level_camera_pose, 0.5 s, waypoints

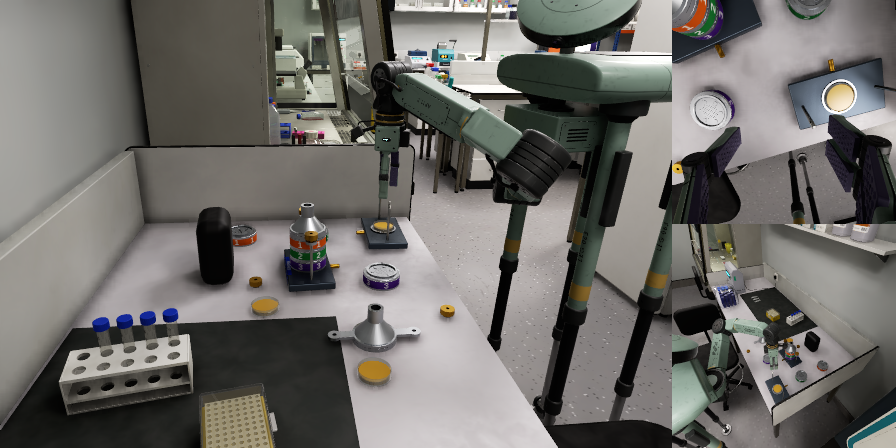R 122 338 1064, 0 100 1, 22 -1 98, 86. Base. Camera 1312, 0 38 93, 100 -1 0
R530584516500600501522499598086 B500500500

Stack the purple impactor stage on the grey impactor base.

R527612480500600500549500587095
